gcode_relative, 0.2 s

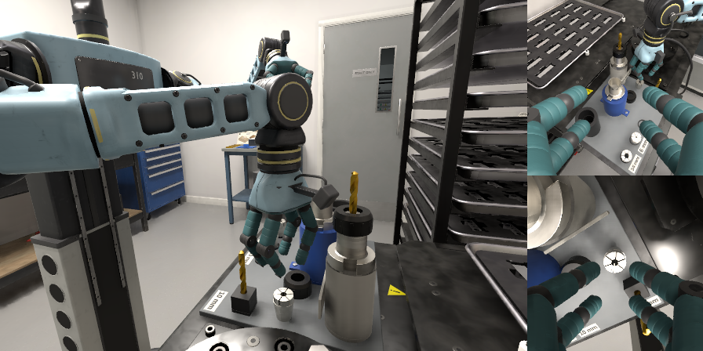R 522 -132 115, 0 0 -100, -50 -87 0, 25, tips 19 -21 131, 19 21 131, -19 21 131, -19 -21 131. L 468 149 368, 44 -70 -56, -85 -53 0, 49, tips 19 32 131, 19 -33 131, -19 -33 131, -19 32 131. Base. Camera 626 -464 325, -35 91 -24, 94 35 -4

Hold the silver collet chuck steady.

T1 G91 G1 X-0.5 Y0.4 Z-9.0 A0.0 B0.0 C0.0 S24.9
T2 G91 G1 X0.0 Y0.0 Z0.0 A0.0 B0.0 C0.0 S48.5
